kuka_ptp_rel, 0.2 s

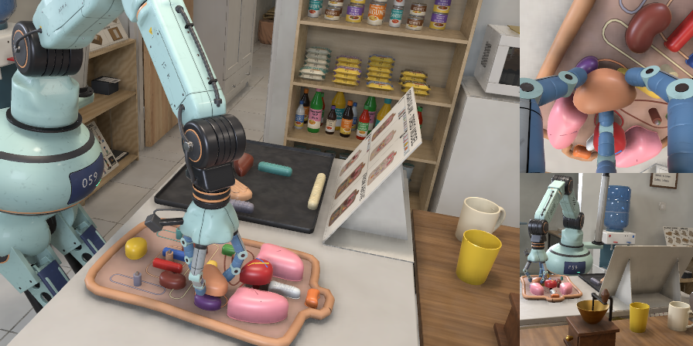R joints 33 45 83 7 46 -127, 467 -315 52, 0 1 -100, 1 100 1, 47, tips 0 -31 146, 26 15 146, -28 16 146. Torso joints 255. Base. Camera 677 -970 582, -18 88 -43, 97 24 8

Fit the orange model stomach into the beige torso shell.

PTP_REL {A1 -0.05, A2 0.43, A3 -0.18, A4 0.02, A5 -0.23, A6 0.01}
GRIP(32.2)
